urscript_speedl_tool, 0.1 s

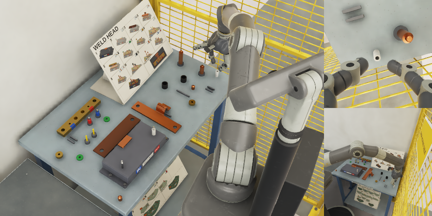R 257 1357 1455, -5 100 5, -59 -7 80, 29, tips 0 -28 176, 30 124 157, 0 25 178, -30 124 157. Camera 1446, 0 75 66, 100 0 0

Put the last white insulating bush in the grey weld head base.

speedl(in_tool([-0.021, 0.000, 0.067, 0.00, 0.02, -0.11]), a=5)
rq_move(206)
set_thumb([0.000, 0.000, 0.000])
set_index([0.000, 0.000, 0.000])
set_middle([0.000, 0.000, 0.000])
set_ring([0.000, 0.000, 0.000])
